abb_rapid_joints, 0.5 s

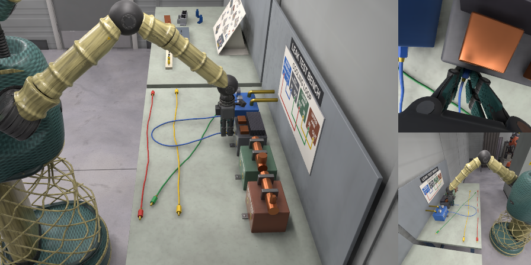R joints 130 -4 -5 84 9 -44 9, 869 -221 908, 4 -1 -100, -25 -97 0, 17. Torso joints 591. Base. Camera 336 -1465 1938, 25 75 -61, 95 -30 1
MoveAbsJ [130.0,-4.4,-5.0,84.4,9.0,-43.9,8.6], vmax, fine, tool0;
g_MoveTo 17.2;
Set_torso [591.4];
Set_base [0.0,0.0,0.0];

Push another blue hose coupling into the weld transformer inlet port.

MoveAbsJ [128.8,-4.1,-5.3,82.3,8.9,-44.6,8.7], vmax, fine, tool0;
g_MoveTo 0.0;
